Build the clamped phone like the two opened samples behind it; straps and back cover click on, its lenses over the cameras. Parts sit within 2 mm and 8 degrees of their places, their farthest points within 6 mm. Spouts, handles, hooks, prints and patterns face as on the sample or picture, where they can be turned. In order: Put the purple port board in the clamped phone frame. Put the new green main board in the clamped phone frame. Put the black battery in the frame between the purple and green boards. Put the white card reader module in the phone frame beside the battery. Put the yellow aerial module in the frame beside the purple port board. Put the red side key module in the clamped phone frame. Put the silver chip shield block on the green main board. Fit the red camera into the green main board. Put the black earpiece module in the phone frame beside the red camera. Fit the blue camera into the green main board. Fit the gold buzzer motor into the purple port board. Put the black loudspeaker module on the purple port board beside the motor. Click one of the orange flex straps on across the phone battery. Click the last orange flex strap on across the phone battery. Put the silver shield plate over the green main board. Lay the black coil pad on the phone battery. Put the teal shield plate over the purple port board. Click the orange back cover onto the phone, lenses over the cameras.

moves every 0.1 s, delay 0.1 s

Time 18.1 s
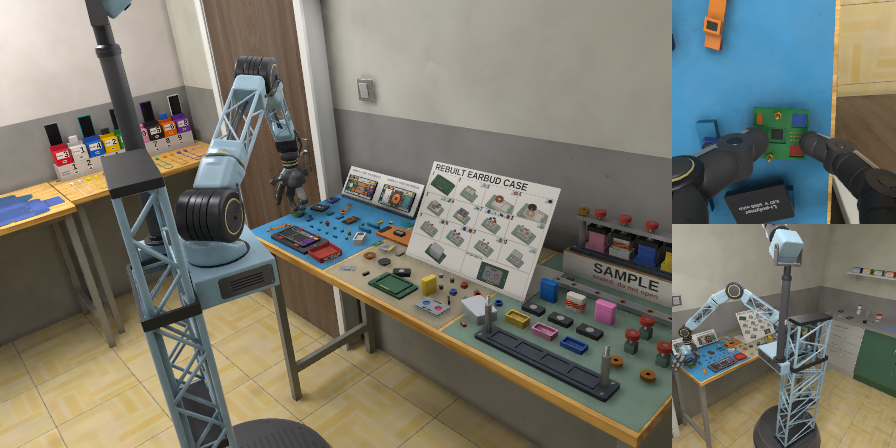C524 R439704758500600500446500584026t500475676i530612667m500524678r470612667e436560670

R500486494
R499476486i500497502r500497502
R497472471500498500500
R494477454500497500500
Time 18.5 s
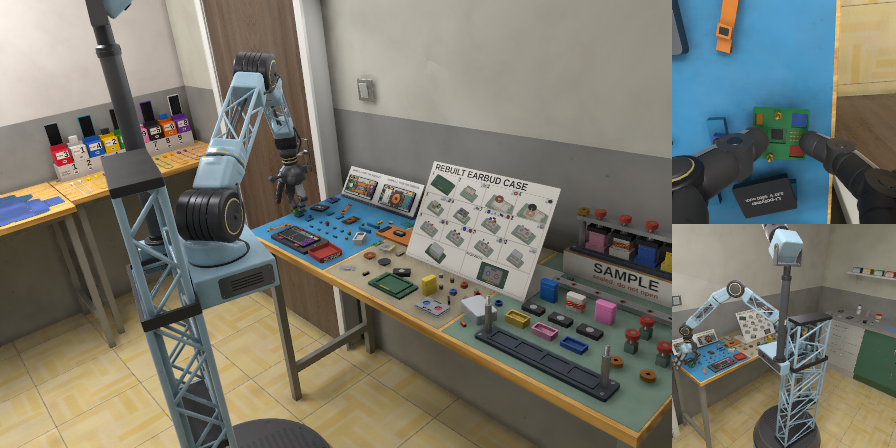C524 R439699756500600500446500584026t500475676i530607670m500524678r470607670e436555667

R492487440499496500500
R492494434499496500500
R492499433499495500500
R492501435499496500500
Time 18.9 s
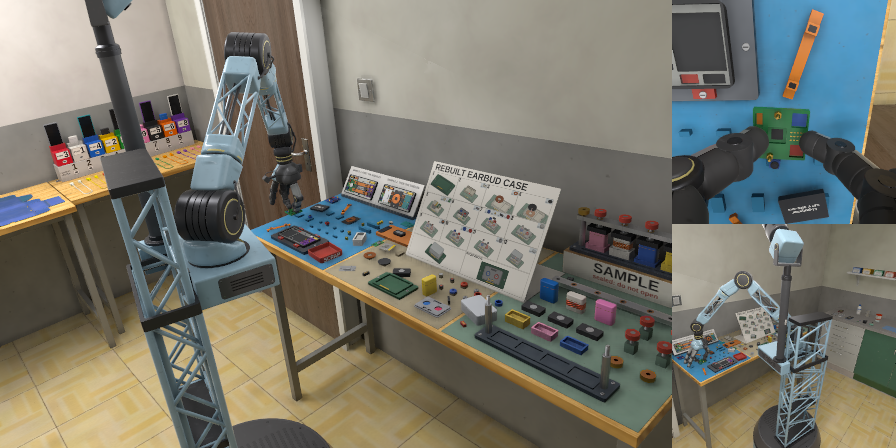C524 R437693738501600501442500582026t500475676i530605671m500524678r470605671e435540654

R493505444499496501500
R495511460
R498515477
R499514490499500500500
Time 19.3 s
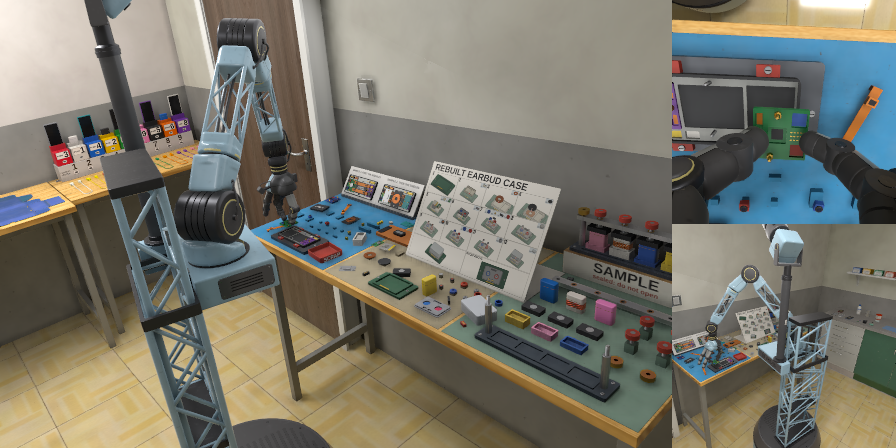C524 R434694712500600501437499578026t500475676i530605671m500523678r470605671e435531644

R499508497
R500503499
hold
hold
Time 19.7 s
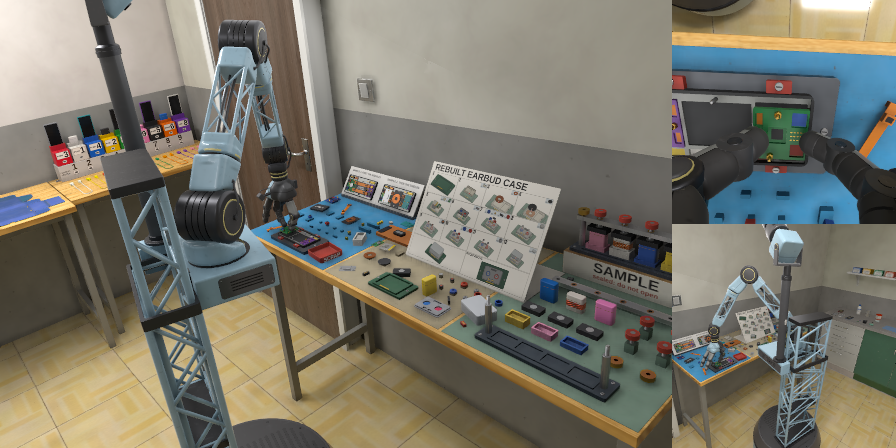C524 R434698710500600500437500578026t500475676i530605671m500523678r470605671e435532646

hold
R500502500
R500505500
R500506500499499499500
R500505500
R499504500500500500500
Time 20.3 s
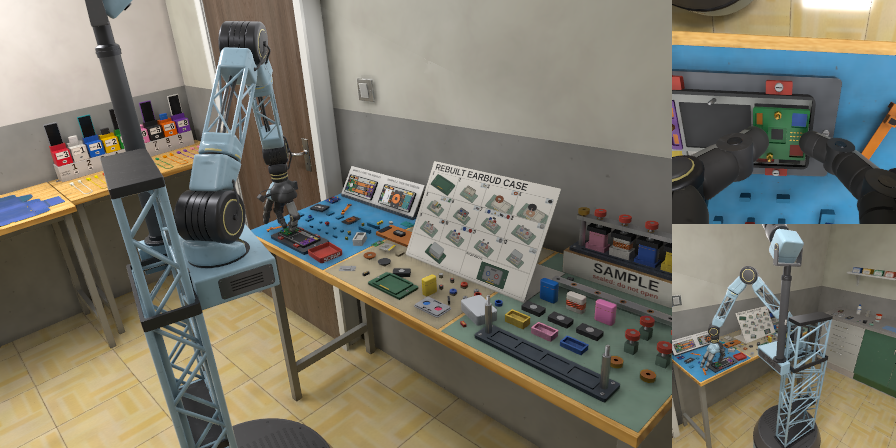C524 R434700710500600500437501578026t500475676i530605671m500523678r470605671e434534647

R500503500
R500502500
R500501500
hold
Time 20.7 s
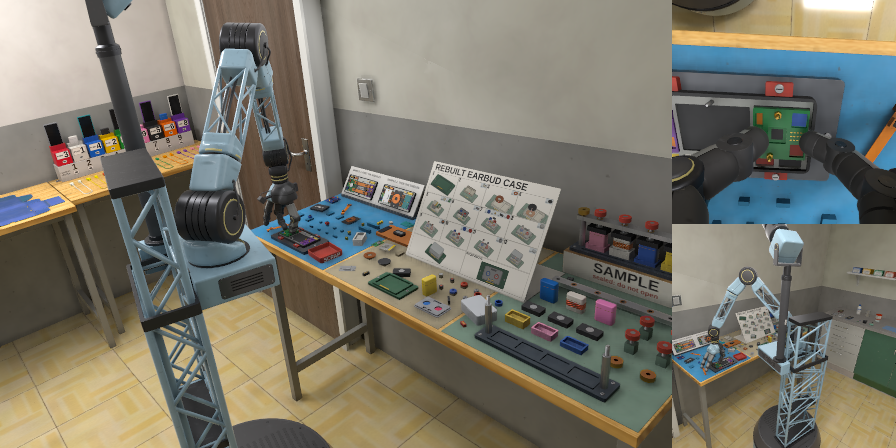C524 R434701710500600500437501578026t500475676i530605671m500523678r470605671e435534648

hold
hold
Rt500503499i500502498m500494499r500502498
Rt500501499i500509494m500497499r500509494
R500498500t500497500i500515489m500502500r500515489
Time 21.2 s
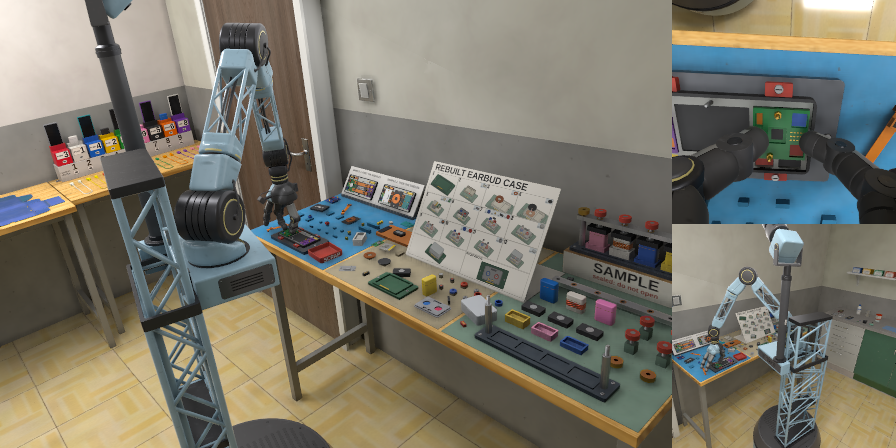C524 R434702710500600500437501578026t500475676i530606671m500523678r470606671e435534648

R500495500t500493500i500517487m500507500r500517487
R502487504500499500500t500488500m500513500
R506478512t500490500m500510500
R513475526500497500500t500494500m500506500
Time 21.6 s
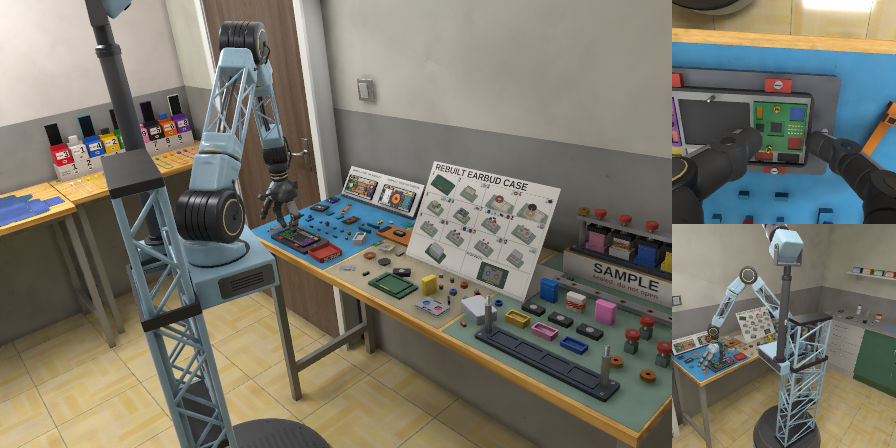C524 R434699710500600500437501577037t500469676i530622659m500529678r470622659e435533647

R521481542500496500500e509509507
R526490554500494500500
R528497560500494500500
R529500561500493500500
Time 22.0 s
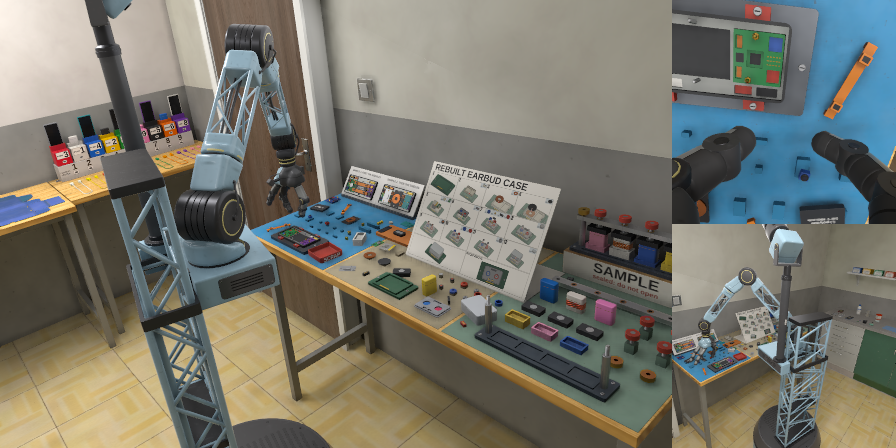C524 R442691728501600499432501573048t500463676i530624657m500534678r470624657e438536649

R531500561501494500500
R530501560501494500500
R528502558501494500500
R523507549501494500500
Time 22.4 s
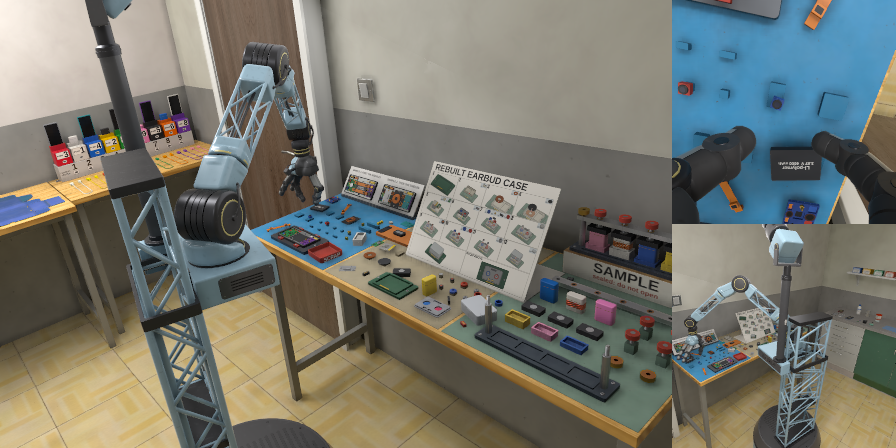C524 R453691750500600499426501567048t500463676i530624657m500535678r470624657e446551660

R517514536501496500500
R510516520
R504513508
R501508501
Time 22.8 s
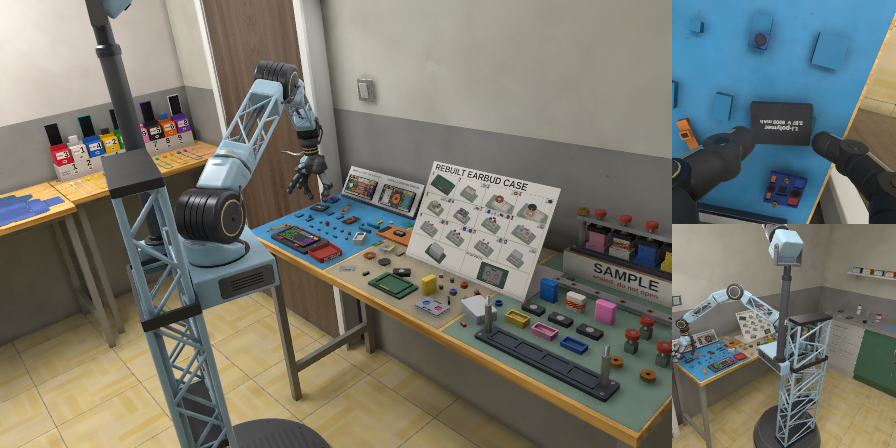C524 R460697766500600499422501563048t500463676i530624657m500535678r470624657e450565669

hold
R500501500501499500500
hold
hold
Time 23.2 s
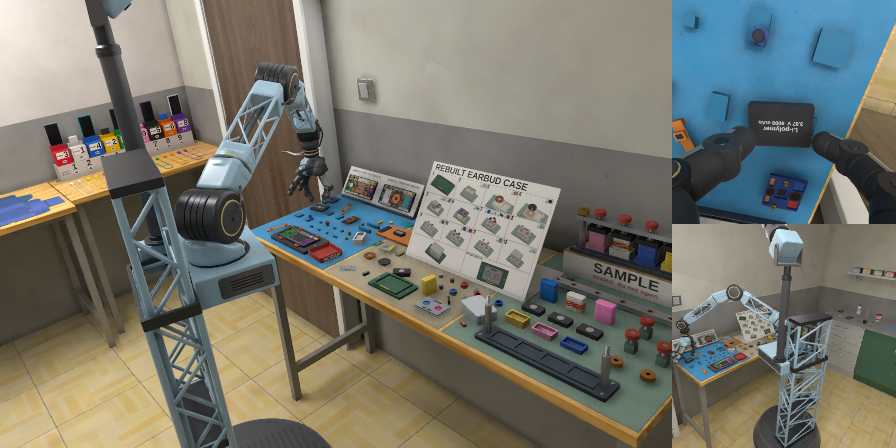C524 R460698766500600500422500562048t500463676i530624657m500535678r470624657e450566669

R500503499
R500507499
R500510499
R500510500
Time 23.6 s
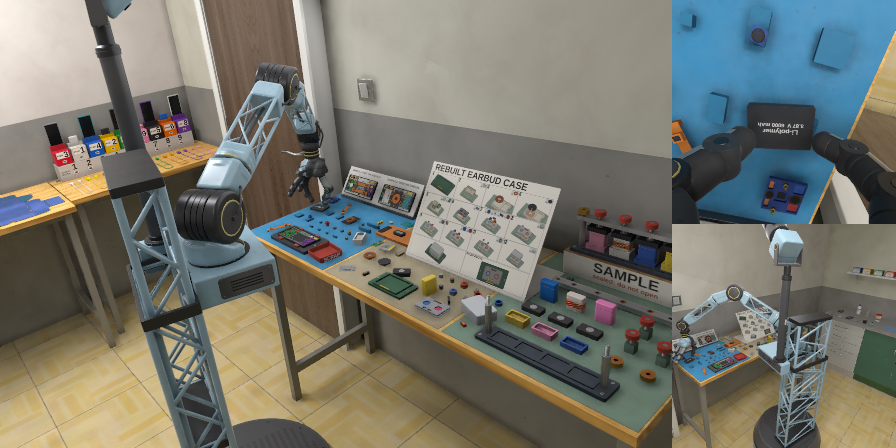C524 R460700766500600500422500562048t500463676i530624657m500535678r470624657e450567669

R500507500
R500505500
hold
R500501500
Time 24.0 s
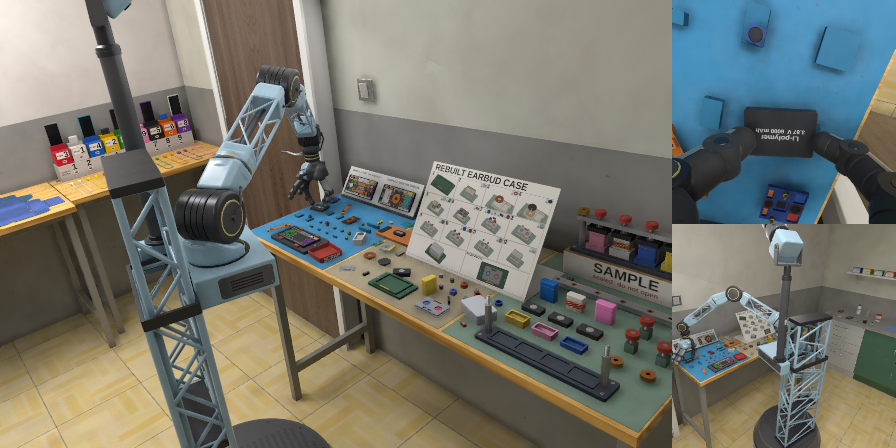C524 R460703766500600500422500562048t500463676i530624657m500535678r470624657e450569670

Rt500502500m500499500
Rt500505500m500495500
hold
Rt500505500
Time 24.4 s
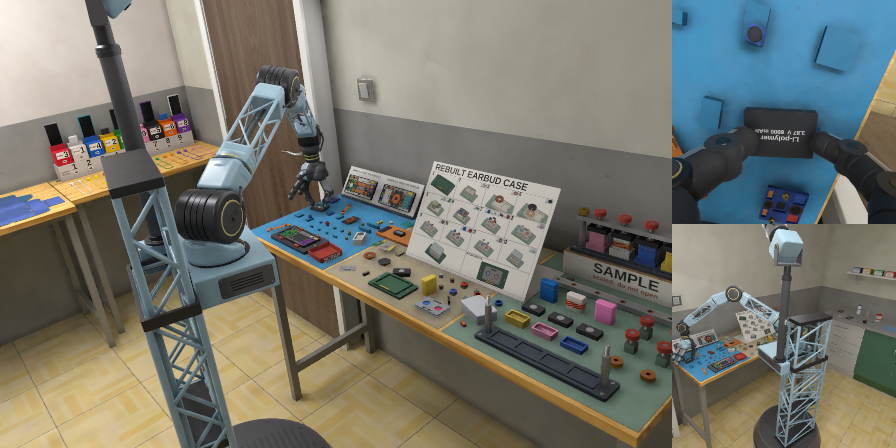C524 R460703766500600500422500562043t500466676i530624657m500532678r470624657e450569671

Rt500505500m500496500
Rt500502499m500497499
Rt500504499i500497503m500492498r500497503
Rt500505498i500493506m500490497r500493506
hold
Ri500492506r500492506
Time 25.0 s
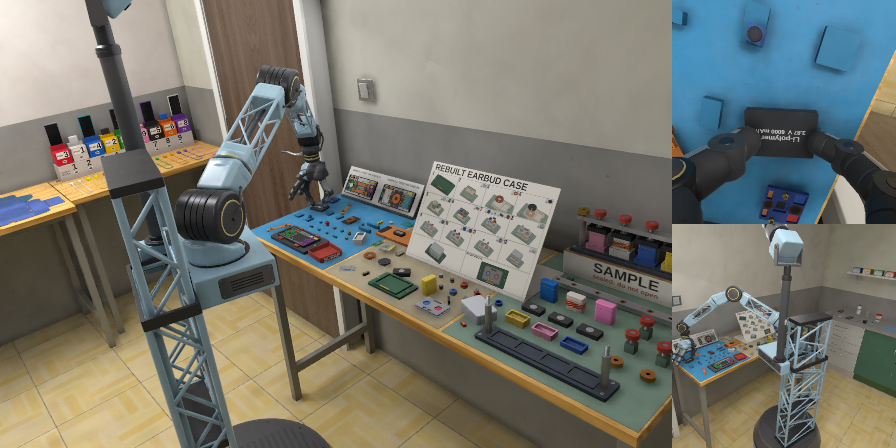C524 R460703766500600500422500562040t500468676i530622659m500531678r470622659e450569671

Ri500492506r500492506
Ri500492506r500492506
Ri500492505r500492505
Ri500492505r500492505
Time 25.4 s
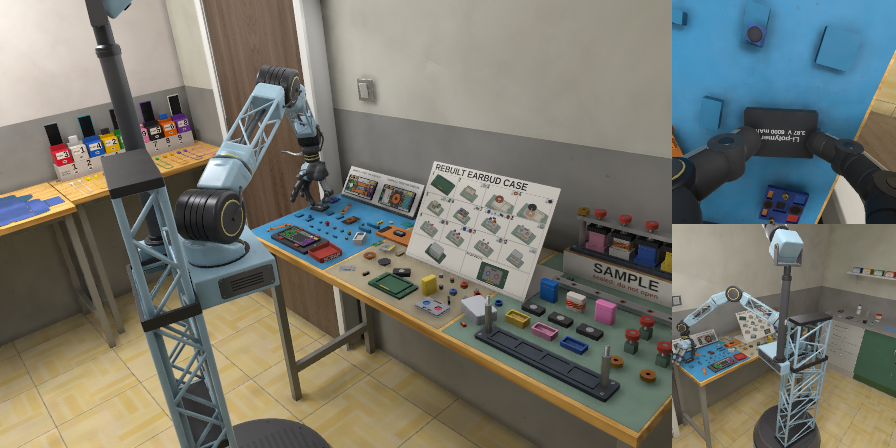C524 R460703766500600500422500562040t500467676i530612666m500531678r470612666e450569671

R500498499i500492505r500492505
R500495499i500492505r500492505
R499487495i500492504r500492504
R497477489500501500500
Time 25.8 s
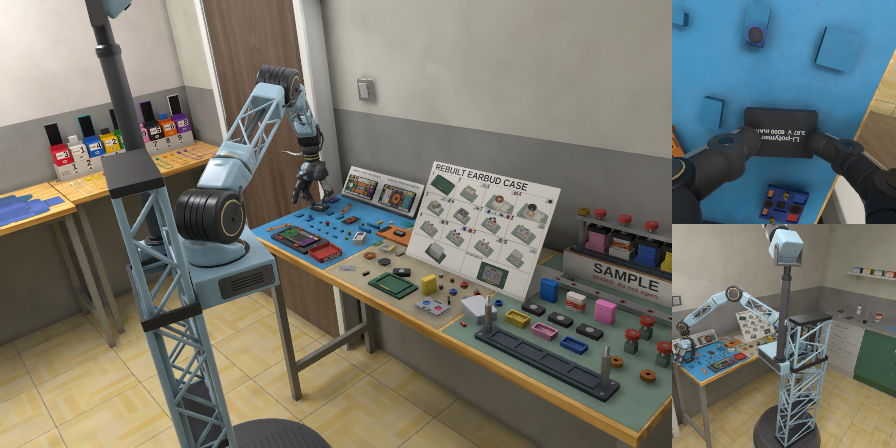C524 R460703766500600500422500562040t500467676i530604672m500531678r470604672e450569670

R494472475500502500500i500495502r500495502
R490475460500504500500i500496502r500496502
R487484446500505500500
R485492440500505500500
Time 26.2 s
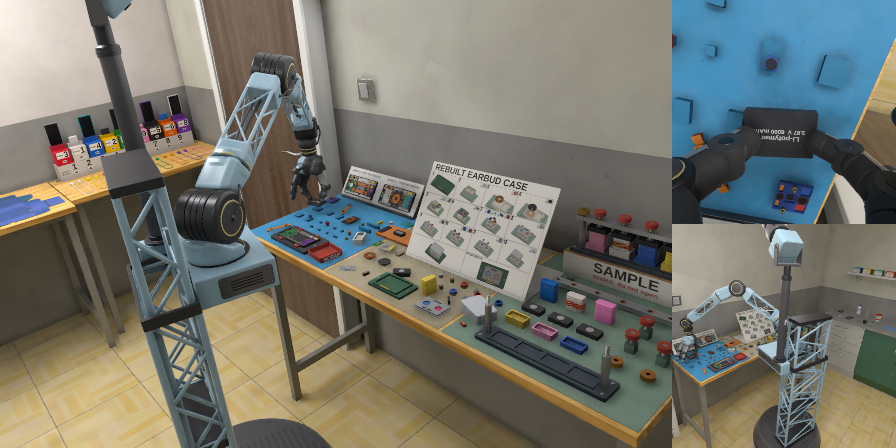C524 R458694760500600500423500564040t500467676i530597675m500531678r470597675e449556663

R484497436499506500500
R484499436499506500500
R484499436499506500500
R484500436499506501500
